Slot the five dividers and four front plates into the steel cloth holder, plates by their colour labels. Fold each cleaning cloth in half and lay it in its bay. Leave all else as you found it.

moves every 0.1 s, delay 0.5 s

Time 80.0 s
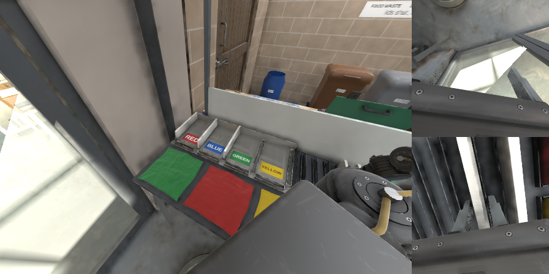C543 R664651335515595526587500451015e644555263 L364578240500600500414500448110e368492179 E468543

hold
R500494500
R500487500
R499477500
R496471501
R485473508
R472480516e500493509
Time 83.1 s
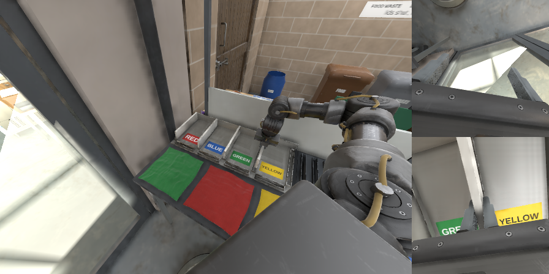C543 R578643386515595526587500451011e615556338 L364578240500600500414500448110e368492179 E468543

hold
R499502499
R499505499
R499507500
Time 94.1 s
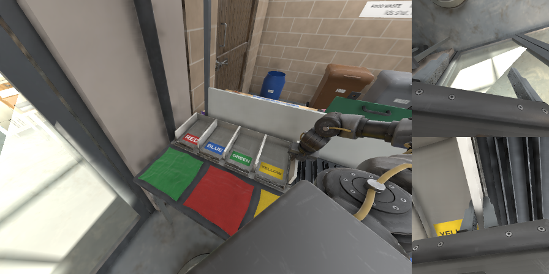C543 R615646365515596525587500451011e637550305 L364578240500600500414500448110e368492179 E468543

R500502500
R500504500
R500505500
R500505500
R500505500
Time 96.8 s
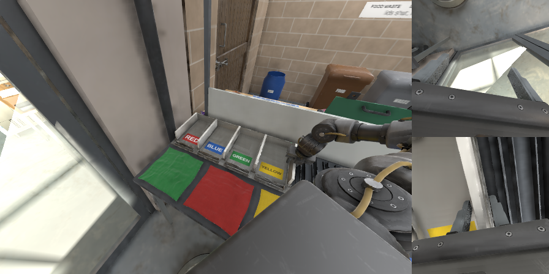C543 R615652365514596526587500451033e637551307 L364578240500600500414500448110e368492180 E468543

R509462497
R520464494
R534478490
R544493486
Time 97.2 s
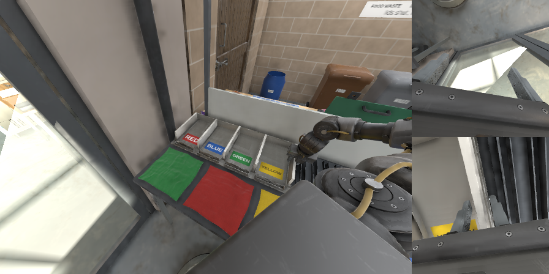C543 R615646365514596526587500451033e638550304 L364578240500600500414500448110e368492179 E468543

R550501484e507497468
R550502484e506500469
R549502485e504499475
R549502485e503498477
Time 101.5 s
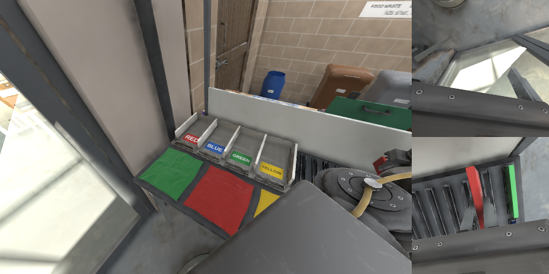C543 R690628341513596527590499457011e643542277 L364578240500600500414500448110e368492179 E468543

R448500515500490501500e500502504
R448500514500490500500e500502507
R448500514500490500500
R448500515500490501500
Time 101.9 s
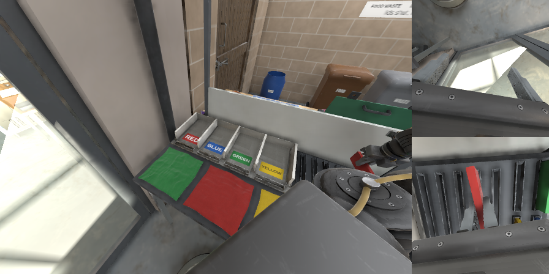C543 R668628347509596528596500470011e643540273 L364578240500600500414500448110e368492179 E468543

R448500514500490501500
R448499514500490501500
R449499514500491500500e497505524
R449500514500491500500e496509528
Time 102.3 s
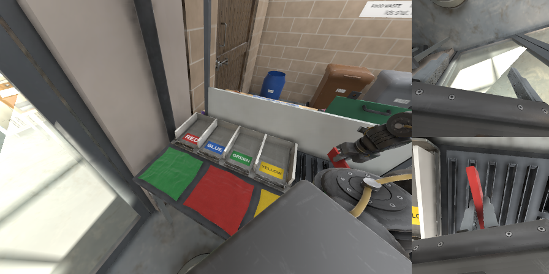C543 R646628353505596529599499485011e643540275 L364578240500600500414500448110e368492179 E468543

R448500514500490500500
R448500514500490501500
R448500514500490501500
R449499514500490500500
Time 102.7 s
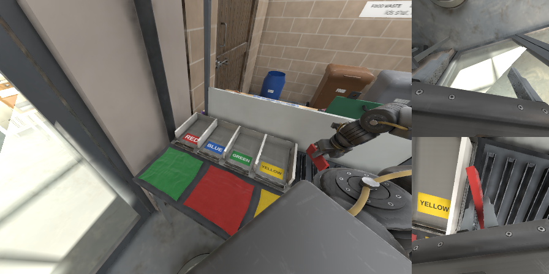C543 R624628359500596530600500499011e642541284 L364578240500600500414500448110e368492179 E468543

R448499514500490500500
R448500514500490500500
R452500513500491500500
R470499508500495500500
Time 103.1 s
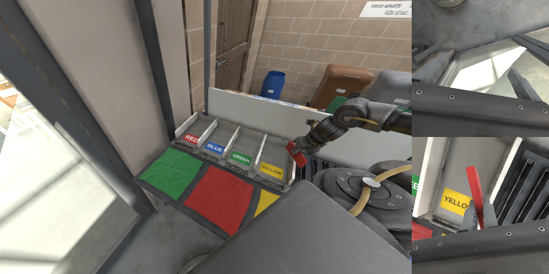C543 R602628365496596529599500513011e640545298 L364578240500600500414500448110e368492179 E468543

hold
hold
hold
R501500500
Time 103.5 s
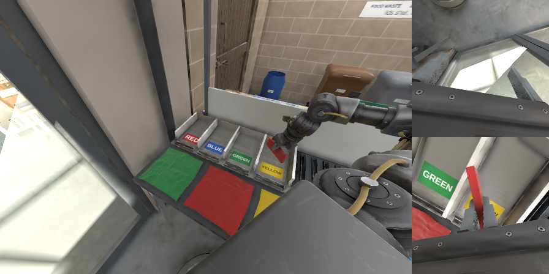C543 R581628371492596528596500527011e633549315 L364578240500600500414500448110e368492179 E468543

hold
R488500504500497500500
R468500508500493500500
R453500512500491500500
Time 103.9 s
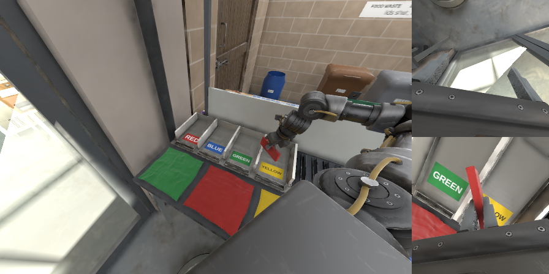C543 R578628372491595528596500529011e631550317 L364578240500600500414500448110e368492180 E468543

R447500515500491500500
R447499515500490500500
R447499514500490500500
R449499513500491500500e461506535
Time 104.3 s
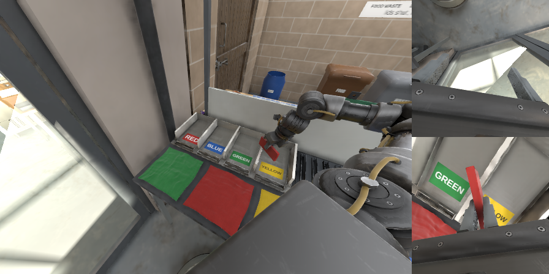C543 R572628374490595528594500533011e628551322 L364578240500600500414500448110e368492180 E468543

R449500512500491500500e461500532
R448499513501490500500e459492530
R448499513501490500500e459488527
R449498514500490500500e458491524
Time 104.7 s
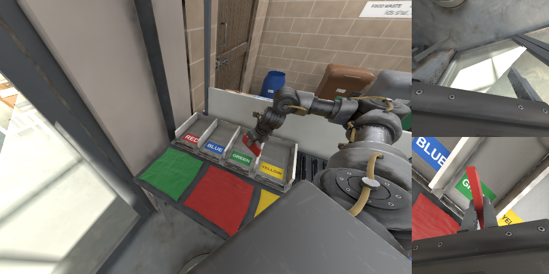C543 R550628380486596526589500546011e614557338 L364578240500600500414500448110e368492179 E468543

R450499514500490500500e457497521
R448500514500490501500e455498519
R449499513501491501500e455499516
R449499513501490500500
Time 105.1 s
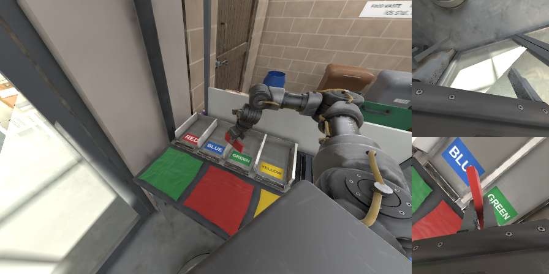C543 R528628386483596524581500558011e596554352 L364578240500600500414500448110e368492179 E468543

R449499513500490500500
R448499513500490500500
R448499514501491501500
R449499513501491501500
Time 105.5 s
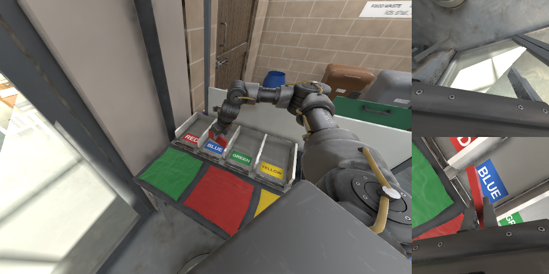C543 R506628392479596521572500569011e577553360 L364577240500600500414500448110e368492179 E468543

R450499513500490500500
R455506512500491500500
R462519510501493500500
R476530506501496500500
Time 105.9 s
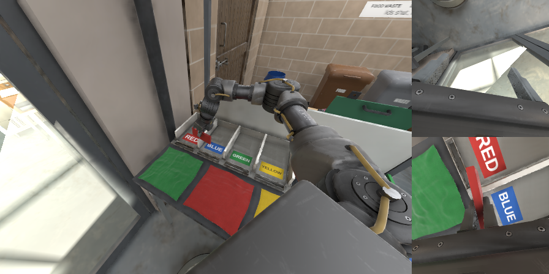C543 R484628398476596518561500579011e556553364 L364577240500600500414500448110e368492179 E468543

R490536503
R500534501
R503526500
R502515500
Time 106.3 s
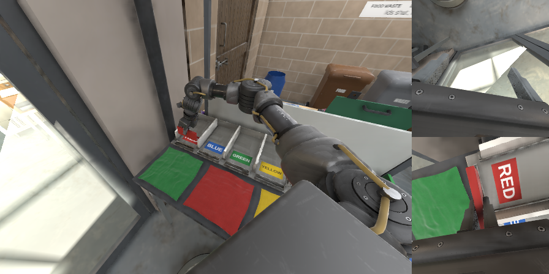C543 R465631403474596514550500587011e534554363 L364578240500600500414500448110e369492179 E468543

R500506499
hold
hold
hold
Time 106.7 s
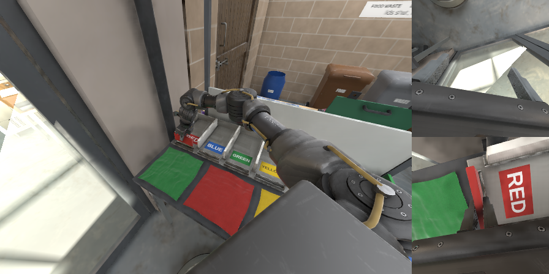C543 R462645404474596514549500587011e529562362 L364577240500600500414500448110e368492179 E468543

hold
hold
R501499500
hold
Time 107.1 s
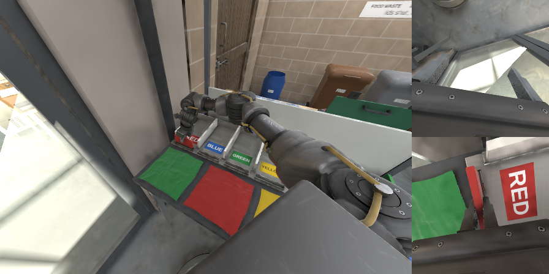C543 R462646404474595515549500587011e529563362 L364578240500600500414500448110e368492179 E468543

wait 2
R500502500
R499505500500499500500
R499506500
R500506500
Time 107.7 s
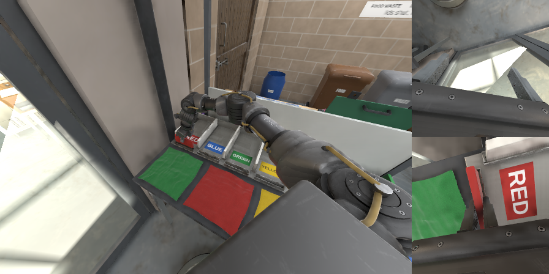C543 R462646404474595514549500587011e529563362 L364577240500600500414500448110e368492179 E468543

R500505500
R500505500
R500505500
R500506500
R500506500
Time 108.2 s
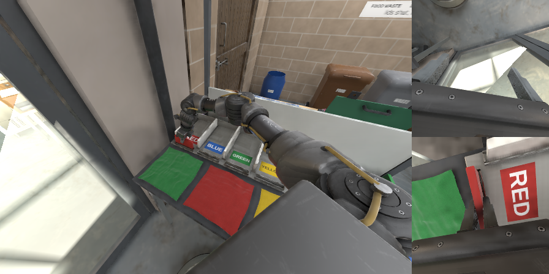C543 R462648404474596514548500588011e529565361 L364577240500600500414500448110e368492179 E468543

R500505499
R500503499
hold
hold
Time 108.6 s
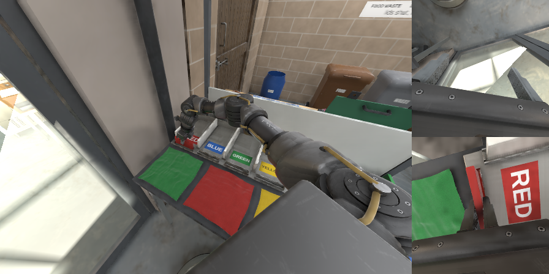C543 R462651404474596514548500587011e528566361 L364577240500600500414500448110e368492179 E468543

hold
R501503500500500500523
hold
hold
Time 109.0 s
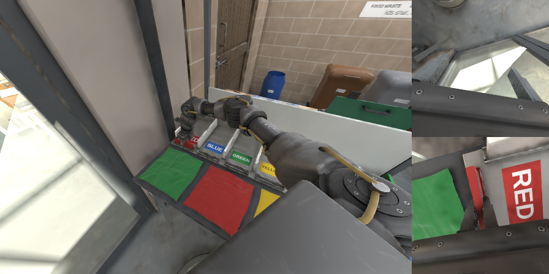C543 R462652404474595514548500588011e527567361 L364577240500600500414500448110e368492180 E468543

hold
hold
R500499500
hold
hold
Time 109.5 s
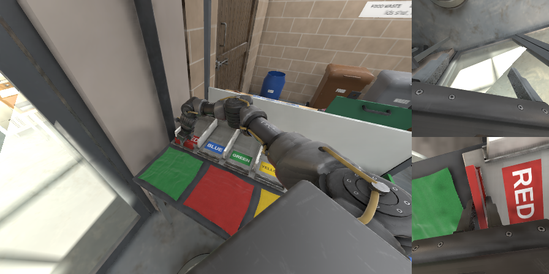C543 R462653404474596514548500588033e528567361 L364577240500600500414500448110e368492179 E468543

hold
R500493500
R500484500
R500473500
R502465499
R508460496500501500500
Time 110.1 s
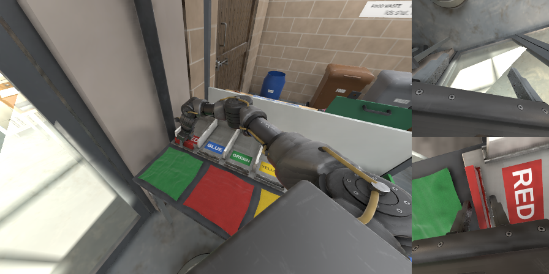C543 R462653404474595514548500588034e528567361 L364577240500600500414500448110e368492179 E468543

R518461492500503500500
R532475486500506500500
R544491481499509500500
R550500478499510500500
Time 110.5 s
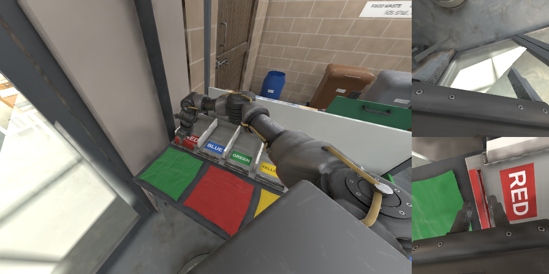C543 R462642404474595515548500587034e530561362 L364577240500600500414500448110e368492179 E468543

R550501478499510500500
R550502477499509500500
R549502477499509500500
R550502477499510500500
